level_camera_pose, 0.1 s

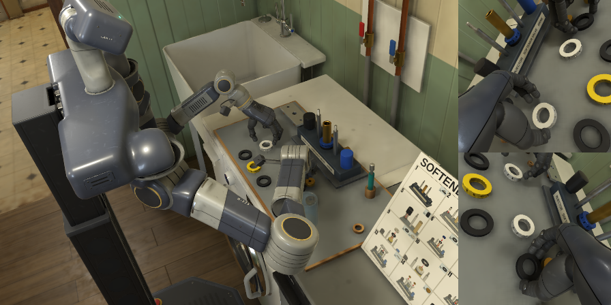R 67 963 964, 0 100 0, 23 0 97, 41, tips 15 16 125, 24 72 125, 6 72 125, -10 40 63, -21 39 57. L -18 940 1170, 0 100 0, -95 0 31, 51, tips 15 -14 125, 24 -80 125, 6 -80 126, -10 -40 66, -22 -39 60. Base. Camera 1839, -9 64 76, 99 15 0
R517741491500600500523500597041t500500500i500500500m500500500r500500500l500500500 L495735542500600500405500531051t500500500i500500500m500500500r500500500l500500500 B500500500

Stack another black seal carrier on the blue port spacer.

R517739491500600500523500597026t501507499i500498500r500500499l501499499 L495735543500600500405500531051
